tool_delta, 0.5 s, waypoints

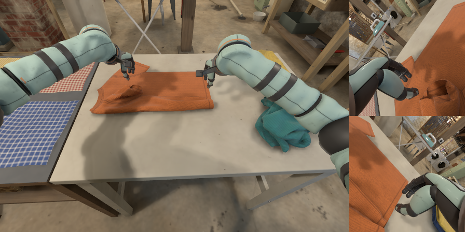R 127 373 464, 0 100 9, -6 -9 99, 26, tips 13 20 104, 18 59 105, 4 59 106. L -167 385 517, 1 100 5, -21 5 -98, 27, tips 13 -20 105, 18 -59 105, 3 -59 105. Base. Head -3 35. Camera 442, 1 78 63, 100 -1 0

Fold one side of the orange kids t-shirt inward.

R500500500500500500499t500500500i500500500m500500500 L495500482504499489501t500500500i500500500m500500500 B500500500
